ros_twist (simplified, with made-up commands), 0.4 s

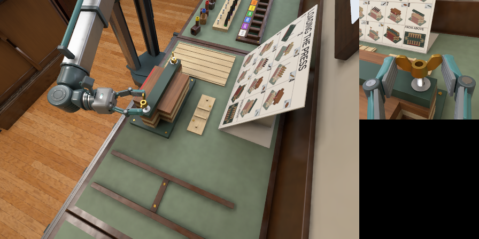R 723 -524 160, 74 67 -8, 67 -74 0, 56. Base. Camera 1015 -627 580, -34 30 -89, 73 69 -4

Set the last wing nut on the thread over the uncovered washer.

twist: {linear: {x: 0.002, y: 0.000, z: -0.025}, angular: {x: 0.02, y: -0.01, z: 0.00}}
gripper: {position: 0.047}
cmd_vel: {linear: {x: 0.000, y: 0.000}, angular: {z: 0.000}}
